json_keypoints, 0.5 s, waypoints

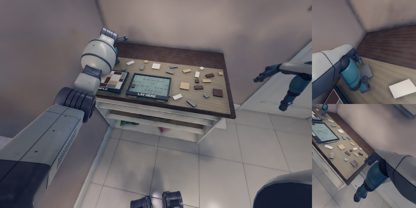R 426 -506 245, 0 0 -100, 100 0 0, 119, tips 21 -14 152, 30 130 154, 6 130 155. L 1028 173 36, 0 0 -100, -88 -48 0, 32, tips 23 -22 136, 24 -94 138, 8 -54 93. Base. Camera 200 -11 615, 54 -9 -84, -16 -99 0
{"right": {"points": [425.6, -506.3, 364.9, 356.1, -506.4, 244.9, 495.1, -506.3, 244.9], "thumb": [21.3, -13.5, 151.9], "index": [30.0, 129.6, 153.6], "middle": [5.7, 130.2, 154.5]}, "left": {"points": [1027.9, 172.8, 156.3, 1005.0, 160.3, 36.3, 1050.8, 185.1, 36.3], "thumb": [23.5, -21.9, 136.2], "index": [23.7, -94.2, 138.4], "middle": [8.5, -54.5, 92.9]}, "base": [0.0, 0.0, 0.000]}

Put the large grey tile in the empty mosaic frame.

{"right": {"points": [425.6, -506.4, 364.9, 356.2, -506.5, 244.9, 495.2, -506.4, 244.9]}, "left": {"points": [1027.8, 173.9, 138.7, 1005.0, 161.5, 18.7, 1050.8, 186.2, 18.8], "thumb": [23.2, -21.9, 136.6], "index": [23.3, -94.2, 138.4], "middle": [8.5, -54.5, 93.0]}, "base": [0.1, 0.0, 0.000]}
